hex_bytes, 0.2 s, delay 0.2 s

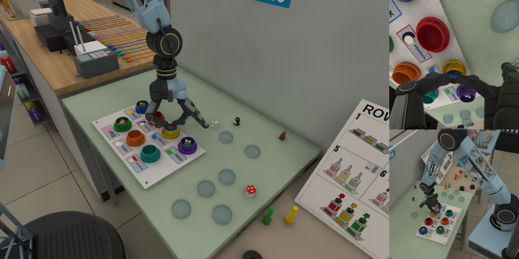R -70 508 609, 3 99 -14, 98 0 21, 10, tips 0 -19 158, 30 110 168, 0 14 161, -30 116 165. Base. Camera 548, 2 65 76, 100 -2 0

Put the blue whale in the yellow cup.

800800800800800800E938007F47FF800800800800810804800800800800800800
